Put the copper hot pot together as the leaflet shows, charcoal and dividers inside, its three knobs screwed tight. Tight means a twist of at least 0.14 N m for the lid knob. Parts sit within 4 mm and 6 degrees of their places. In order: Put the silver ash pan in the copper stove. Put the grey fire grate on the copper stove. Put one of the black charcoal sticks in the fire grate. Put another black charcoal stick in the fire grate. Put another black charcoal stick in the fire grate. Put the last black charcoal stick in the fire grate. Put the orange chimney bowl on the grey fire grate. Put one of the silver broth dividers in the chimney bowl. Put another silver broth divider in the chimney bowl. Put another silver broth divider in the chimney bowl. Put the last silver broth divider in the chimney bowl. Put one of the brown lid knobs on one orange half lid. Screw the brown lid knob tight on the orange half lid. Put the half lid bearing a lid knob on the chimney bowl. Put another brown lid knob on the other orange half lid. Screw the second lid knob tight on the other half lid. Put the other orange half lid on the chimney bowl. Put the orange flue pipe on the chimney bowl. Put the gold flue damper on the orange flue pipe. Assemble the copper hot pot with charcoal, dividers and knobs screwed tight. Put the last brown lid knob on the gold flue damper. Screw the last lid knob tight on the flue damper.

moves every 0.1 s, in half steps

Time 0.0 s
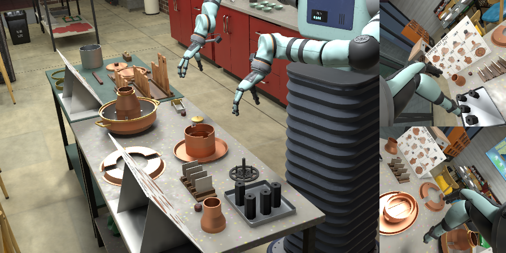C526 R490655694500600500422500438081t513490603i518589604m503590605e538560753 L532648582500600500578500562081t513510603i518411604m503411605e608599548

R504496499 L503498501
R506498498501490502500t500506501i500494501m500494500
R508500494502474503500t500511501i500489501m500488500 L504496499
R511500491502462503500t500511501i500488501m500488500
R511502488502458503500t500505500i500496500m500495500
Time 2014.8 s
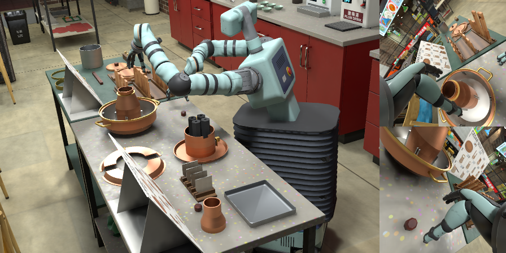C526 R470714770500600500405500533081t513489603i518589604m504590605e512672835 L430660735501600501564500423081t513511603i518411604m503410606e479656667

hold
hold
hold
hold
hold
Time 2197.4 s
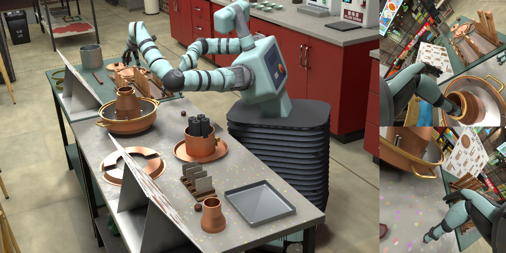C526 R463715782500600500405500532081t513489603i518589604m504590605e505672847 L423661747501600501565500424081t513511603i518411604m503410606e473656678

hold
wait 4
B498501500
B491508500
B480516499
B473521499
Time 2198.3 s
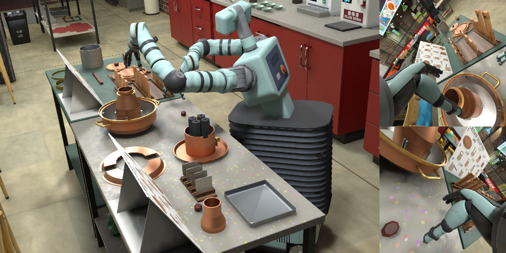C526 R466715777500600499405501532081t513489603i518589604m504590605e508672842 L427661741501600500564500424081t513511603i518411604m503410606e476656673

B474520499
B484513500
hold
hold
hold
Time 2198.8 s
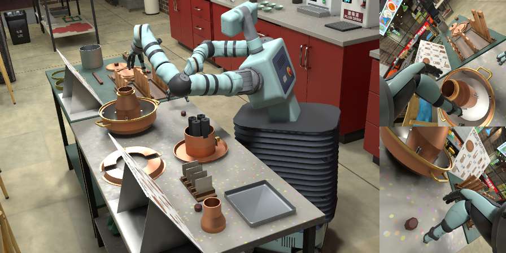C526 R469715771501600499405501532081t513489603i518589604m504590605e513673835 L430661735501600500564499424081t513511603i518411604m503410606e480657666

hold
hold
hold
hold
hold
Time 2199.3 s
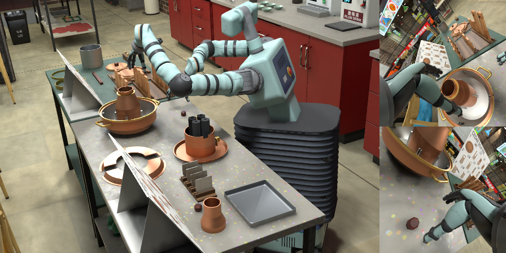C526 R470715769500600500405500532081t513489603i518589604m504590605e512672834 L431661734500600501565500424081t513511603i518411604m503410606e480656665

hold
hold
hold
hold
hold
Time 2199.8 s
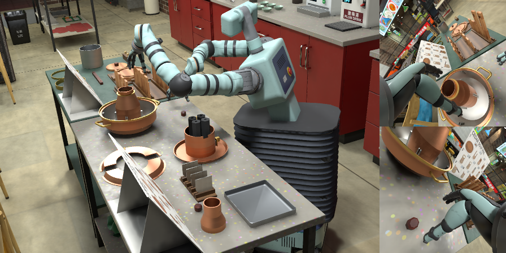C526 R470715769500600500405500532081t513489603i518589604m504590605e512672834 L431661734500600501565500424081t513511603i518411604m503410606e480656665

B504496500
B513488500
B523480499
B526477499
B521481499
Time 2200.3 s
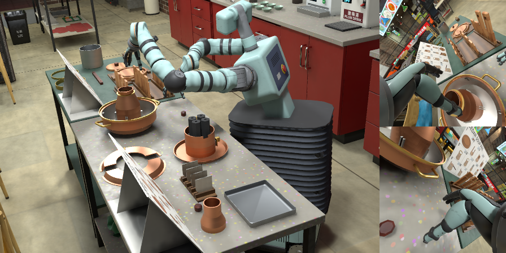C526 R464715783500600499405501532081t513489603i518589604m504590605e508673845 L424661748501600500564499423081t513511603i518411604m503410606e475656676

hold
hold
hold
hold
hold
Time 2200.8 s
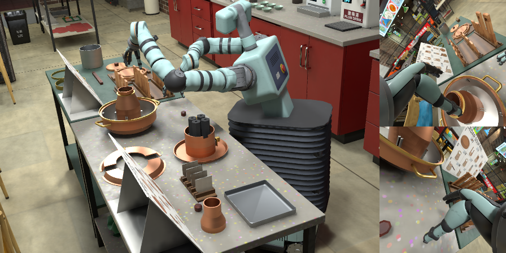C526 R465714782500600500405500532081t513489603i518589604m504590605e506672847 L425660746500600501564501423081t513511603i518411604m503410606e474656678

hold
hold
hold
hold
hold
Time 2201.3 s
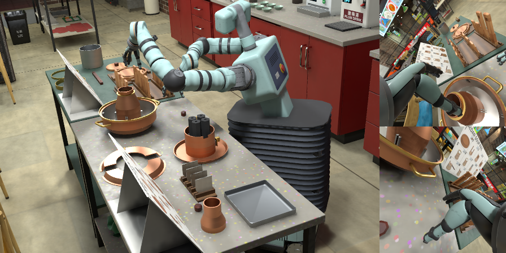C526 R464714783500600500405500532081t513489603i518589604m504590605e506672848 L425660747500600501564500423081t513511603i518411604m503410606e474656679

hold
hold
hold
hold
hold
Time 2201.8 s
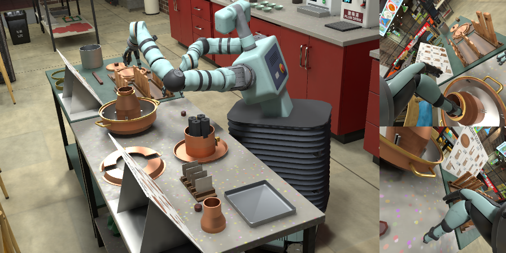C526 R464715783500600500405500533081t513489603i518589604m504590605e506672848 L424661748501600501564500423081t513511603i518411604m503410606e474656679

hold
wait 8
B494505500
B483514501
B475521501
B475521501
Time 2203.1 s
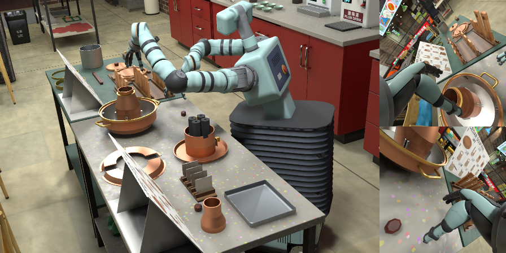C526 R466715778500600499405501532081t513489603i518589604m504590605e510672840 L427661743501600500564499423081t513511603i518411604m503410606e478656671

B483514501
hold
hold
hold
hold
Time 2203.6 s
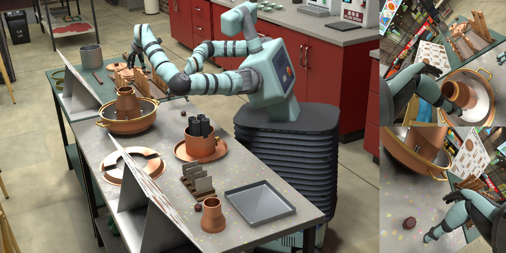C526 R469715772501600499405501532081t513489603i518589604m504590605e513673836 L430661736501600500564499424081t513511603i518411604m503410606e480657667

hold
hold
hold
hold
hold
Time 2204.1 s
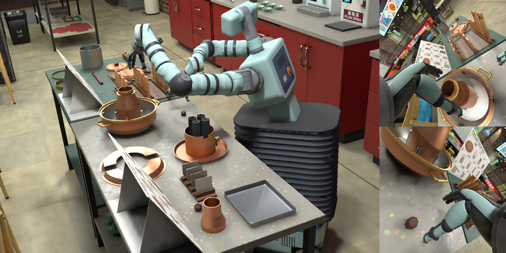C526 R470715770500600500405500532081t513489603i518589604m504590605e513673835 L431661735501600500565500424081t513511603i518411604m503410606e480656666

hold
hold
hold
hold
B505496500
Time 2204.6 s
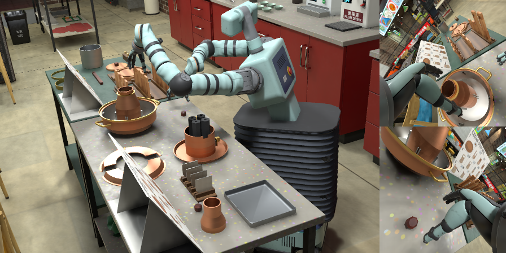C526 R470715770500600500405500532081t513489603i518589604m504590605e513672835 L431661735501600501565500424081t513511603i518411604m503410606e480656666

B514487500
B523479500
B525477500
B519482500
B509492500
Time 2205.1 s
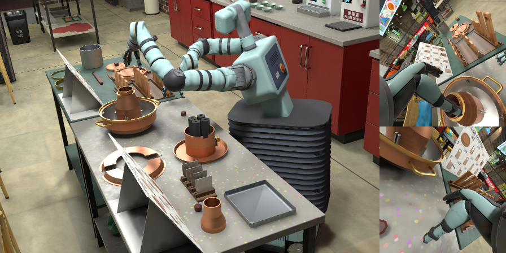C526 R463716785501600499405501532081t513489603i518589604m504590605e507673848 L424661750501600500564499424081t513511603i518411604m503410606e474656679

hold
hold
R502498499
hold
hold
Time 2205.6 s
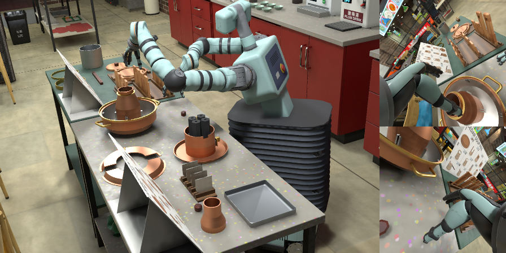C526 R464715783500600500405500532081t513489603i518589604m504590605e506673848 L425661748501600501565500424081t513511603i518411604m503410606e474656679

hold
hold
hold
hold
hold
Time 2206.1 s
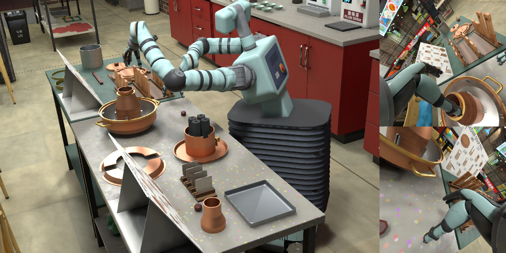C526 R464715783500600500405500532081t513489603i518589604m504590605e506672848 L425661748501600501565500424081t513511603i518411604m503410606e474656679

hold
hold
hold
hold
hold
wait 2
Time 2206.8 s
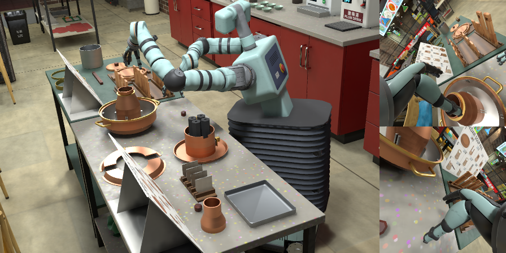C526 R464715783500600500405500532081t513489603i518589604m504590605e506673848 L425661748501600501565500424081t513511603i518411604m503410606e474656679

hold
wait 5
B498502500
B491510500
B481519499
B476524498
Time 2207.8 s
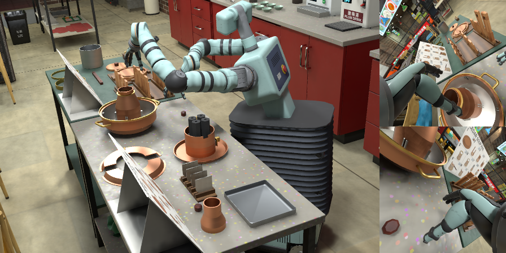C526 R466715779500600499405501532081t513489603i518589604m504590605e509672842 L426661744501600500564499424081t513511603i518411604m503410606e477656673

B478523499
B486514500
hold
hold
hold
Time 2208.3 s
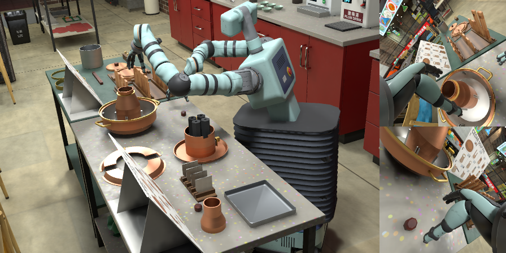C526 R469715771500600500405500533081t513489603i518589604m504590605e513673835 L430661735501600500564500423081t513511603i518411604m503410606e479656666

hold
hold
hold
hold
hold
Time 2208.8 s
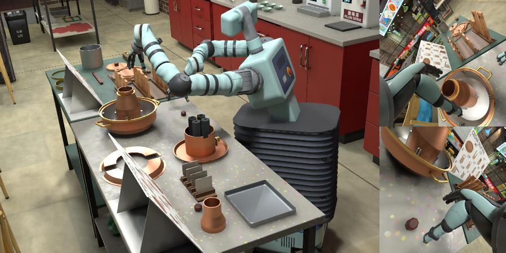C526 R470715770500600500405500532081t513489603i518589604m504590605e512673835 L430661734501600501564500423081t513511603i518411604m503410606e480656666

hold
hold
hold
hold
hold
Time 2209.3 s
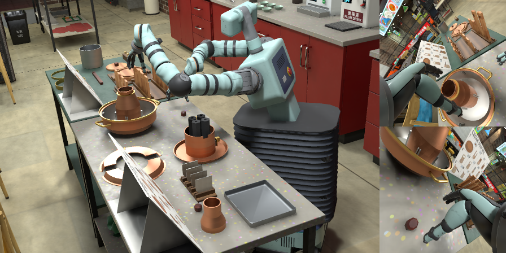C526 R470715770500600500405500532081t513489603i518589604m504590605e512672835 L430661734501600501564500423081t513511603i518411604m503410606e480656666

B504496500
B514487500
B523478500
B525476500
B520481499
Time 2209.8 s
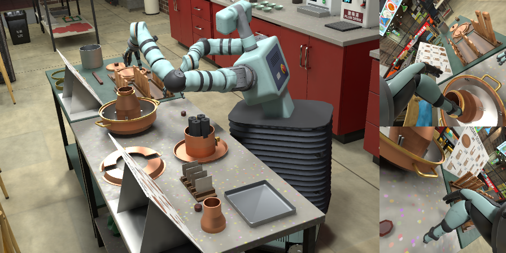C526 R464715783500600499405501533081t513489603i518589604m504590605e508673846 L424661748501600500564499423081t513511603i518411604m503410606e475657677

hold
hold
hold
hold
hold
